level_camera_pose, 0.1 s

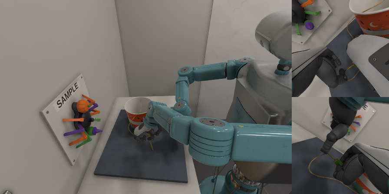R -20 597 561, -37 92 -12, -92 -35 17, 1, tips 18 33 106, 18 59 108, 6 39 97. L -36 588 502, 22 97 -2, 97 -22 -8, 6, tips 17 -32 106, 18 -62 108, 6 -44 74. Base. Camera 686, -4 54 84, 100 7 0
R495649390463592488408465517001t500500500i500500500m500500500 L491647375522597498597478492006t500500500i500500500m500500500 B500500500

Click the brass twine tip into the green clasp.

R495649390463592488408465517000t501517489i504482489m500501501 L491648377522597498597478492006t500501500
